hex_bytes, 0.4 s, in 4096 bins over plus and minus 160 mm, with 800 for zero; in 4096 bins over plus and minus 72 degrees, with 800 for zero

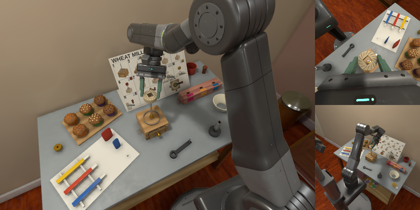R -37 511 455, -10 84 -54, -98 0 18, 57. Base. Camera 764, -1 79 62, 100 1 0

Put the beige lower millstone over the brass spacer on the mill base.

7D37FA84E800800800930800800800
